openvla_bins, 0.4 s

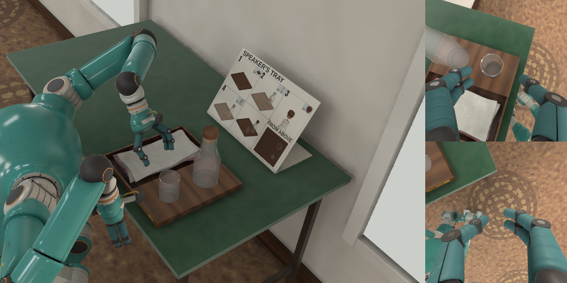R -229 231 1237, 11 72 69, 28 65 -71, 26, tips 0 -22 146, 12 21 147, -12 21 147. L -170 36 1520, 33 88 33, -61 47 -63, 82, tips 0 50 145, 12 -49 146, -12 -49 147. Base. Camera 1208, 9 -76 -64

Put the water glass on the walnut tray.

128 128 128 128 128 128 53 128 128 128 128 128 128 128 128 128 124 120 120 128 128 128 166 128 128 128 128 128 128 128 128 128 128 128 128
